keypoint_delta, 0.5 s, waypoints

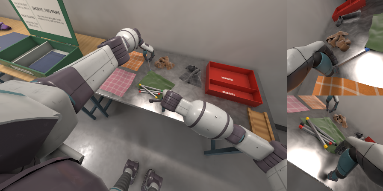R 151 649 350, 4 100 -3, 26 2 97, 90, tips 21 3 153, 30 113 154, 6 113 154. L 46 649 834, 1 100 -1, -99 1 -13, 8, tips 22 -44 152, 29 -72 154, 6 -73 154. Base. Head 24 57. Camera 670, 0 84 54, 100 0 0

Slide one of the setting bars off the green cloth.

R501502502500499501498501493t500500500i500498501 L499501499506500501490500499t500497499i500502499m500501500 B500500500 E500500
